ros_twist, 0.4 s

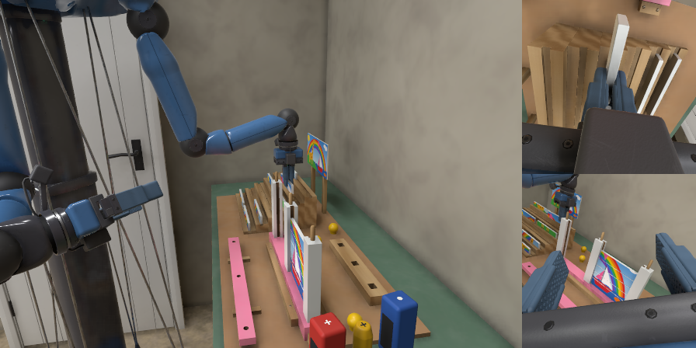R 403 -135 374, 21 98 7, 85 -22 48, 94. L 363 516 202, 0 0 -100, -77 -64 0, 8. Base. Camera 873 -495 581, -50 81 -29, 86 52 -3

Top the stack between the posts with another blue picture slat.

right_twist: {linear: {x: 0.000, y: 0.000, z: 0.000}, angular: {x: 0.00, y: 0.00, z: 0.00}}
right_gripper: {position: 0.094}
left_twist: {linear: {x: 0.169, y: -0.215, z: 0.053}, angular: {x: 0.00, y: 0.00, z: 0.00}}
left_gripper: {position: 0.000}
cmd_vel: {linear: {x: 0.000, y: 0.000}, angular: {z: 0.000}}
